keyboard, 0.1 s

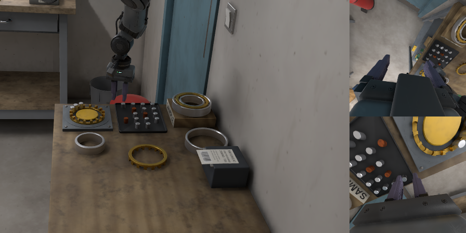R -120 819 1617, 0 100 -1, -99 0 11, 28. L -87 603 1820, 0 100 0, 43 0 -90, 94. Base. Camera 1726, 5 48 88, 99 -10 0

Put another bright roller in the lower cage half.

R> d3 f4 w2 q1
